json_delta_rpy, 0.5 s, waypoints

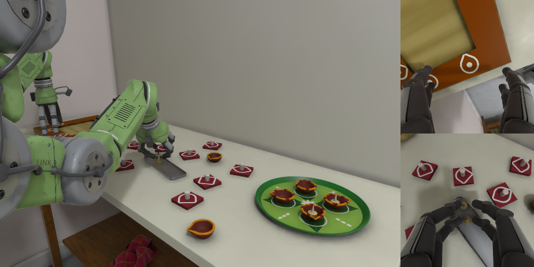R 560 38 39, 53 31 -79, 50 -87 0, 17, tips 18 -17 147, 18 17 147, -18 17 147, -18 -17 146. L 482 509 67, 4 1 -100, -58 -81 -3, 126, tips 18 74 147, 18 -74 147, -18 -74 147, -18 74 147. Base. Camera -45 -538 360, 78 54 -31, 56 -83 -1

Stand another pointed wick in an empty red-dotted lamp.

{"right": {"position": {"x": -0.3, "y": 0.1, "z": -0.5}, "rotation": {"roll": -0.3, "pitch": -0.3, "yaw": -0.4}, "grip": 0.05, "thumb": {"thumb_x": 0.0, "thumb_y": 5.0, "thumb_z": 0.0}, "index": {"index_x": 0.0, "index_y": -5.0, "index_z": 0.0}, "middle": {"middle_x": 0.0, "middle_y": -5.0, "middle_z": 0.0}, "ring": {"ring_x": 0.0, "ring_y": 3.9, "ring_z": 0.0}}, "left": {"position": {"x": -0.1, "y": -0.9, "z": 0.1}, "rotation": {"roll": 0.2, "pitch": -0.2, "yaw": 0.0}}, "base": {"forward": 0.1, "left": 0.1, "turn_left": 0.0}}
